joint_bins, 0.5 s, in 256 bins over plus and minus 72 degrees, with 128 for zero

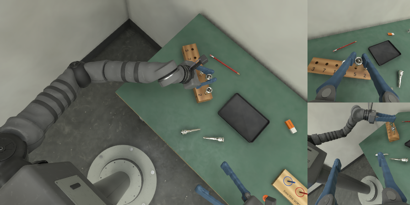R joints 2 43 18 119 -98 108 -59, 386 -242 229, 10 94 -33, 87 -24 -43, 124. L joints 57 22 -59 92 -161 68 7, 702 -15 140, 65 -45 -62, -57 -82 0, 18. Camera 311 -44 983, 17 15 -97, 67 -74 0

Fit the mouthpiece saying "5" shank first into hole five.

128 128 128 128 128 128 128 255 124 128 128 126 127 123 129 0
